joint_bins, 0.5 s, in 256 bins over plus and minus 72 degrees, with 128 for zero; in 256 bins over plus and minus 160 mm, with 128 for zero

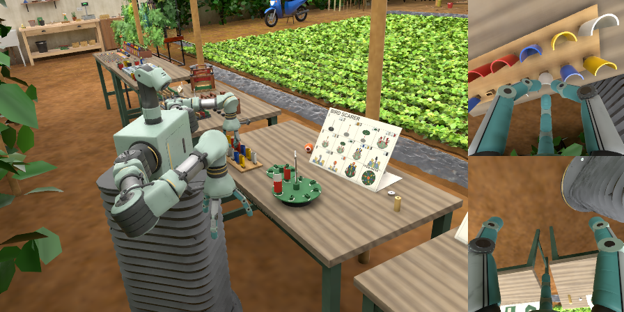R joints 101 62 -77 126 -121 133 108, 368 -289 278, 1 0 -100, -1 100 0, 142, tips 0 -82 147, 71 41 147, -71 41 147. L joints 101 128 -101 112 -133 111 -87, 105 624 106, 0 0 -100, 81 -59 0, 20, tips 0 18 146, 16 -9 146, -16 -9 146. Torso joints 323. Base. Camera 744 -1220 942, -30 86 -42, 95 29 -9

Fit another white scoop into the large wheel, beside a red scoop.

128 128 128 128 128 128 128 255 128 128 128 128 128 128 128 128 128 131 129 123 127 127 124 130 35 128 128 128 128 128 128 128 128 128 128 128 128 128
